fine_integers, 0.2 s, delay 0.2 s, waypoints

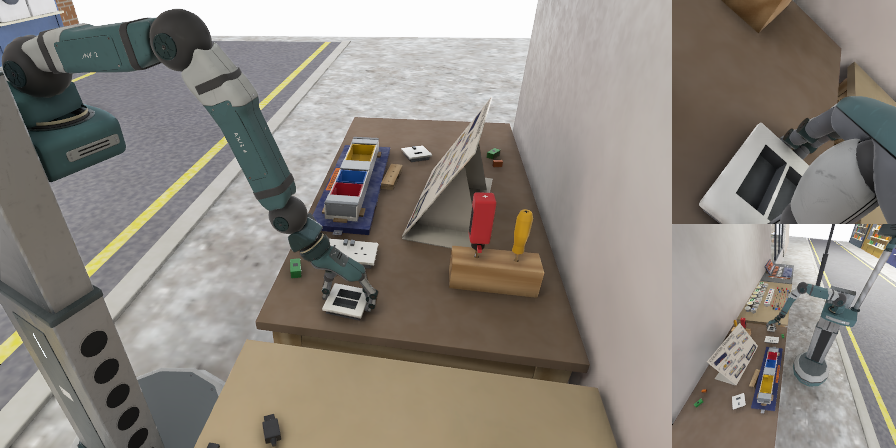R 235 -589 21, 1 0 -100, 25 -97 0, 83, tips 15 -2 125, 23 98 127, 6 94 125. Base. Camera -387 -978 688, 70 46 -54, 54 -84 -3
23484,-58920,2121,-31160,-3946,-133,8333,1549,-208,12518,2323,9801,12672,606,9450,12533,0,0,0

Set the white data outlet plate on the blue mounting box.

23486,-58927,2259,-31164,-3931,-115,6953,1514,914,12653,2330,9656,12721,606,8639,12531,2,0,5
